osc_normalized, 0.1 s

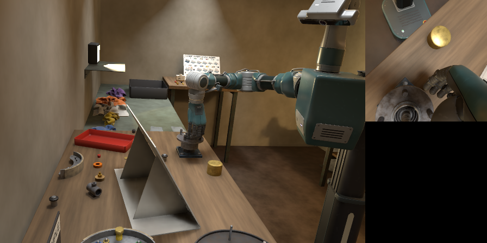R 475 -232 136, 26 -55 -79, -42 68 -60, 73, tips 15 -2 124, 21 86 125, 4 85 125, -12 86 121, -27 88 109. Base. Camera 341 1031 555, 14 -95 -29, -98 -17 8

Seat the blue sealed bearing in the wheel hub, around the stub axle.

[0.000, 0.000, 0.000, 0.000, 0.000, 0.000, -0.32, 0.001, 0.012, 0.005, 0.000, 0.000, 0.000, 0.000, 0.000, 0.000, 0.000, 0.000, 0.000, 0.000, 0.000, 0.000, 0.000, 0.000, 0.000]
